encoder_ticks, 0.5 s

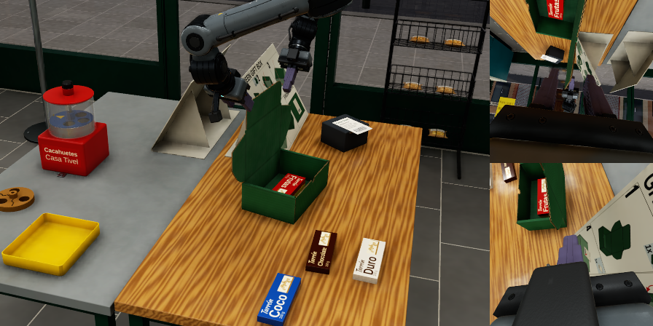R joints -1 49 -64 127 -12 -35 23, 220 -16 236, 26 66 -71, 93 -37 0, 0. L joints 71 68 -96 85 -76 42 -13, 357 354 332, -33 -66 -67, 89 -45 0, 40. Torso joints 657. Base. Camera 326 1838 948, 1 -88 -47, -100 -2 2
2033,2601,1321,3490,1909,1655,2304,0,2859,2820,956,3018,1182,2526,1896,40,657,0,0,2048

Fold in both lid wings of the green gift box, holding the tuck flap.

2044,2478,1293,3360,1938,1661,2243,0,2765,2805,973,3086,1308,2466,1986,40,657,0,0,2048
